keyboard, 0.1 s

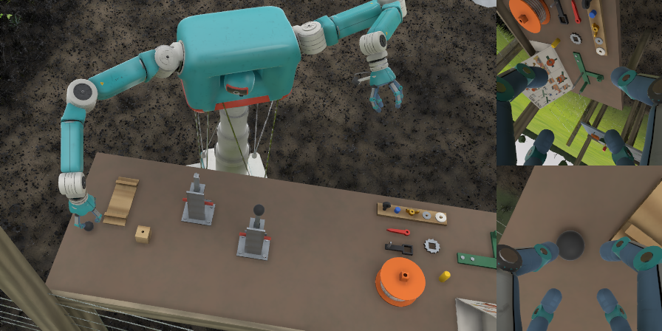R -473 1558 824, 1 100 -1, 95 -2 -33, 52, tips 0 -32 123, 32 0 123, 0 33 124, -33 0 123. L 547 1265 1127, 35 70 -62, -34 71 62, 74, tips 0 44 123, 43 0 123, 0 -43 123, -43 0 123. Base. Camera 2458, 4 83 56, 100 -5 0

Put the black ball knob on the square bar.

R> a1 f2 x1
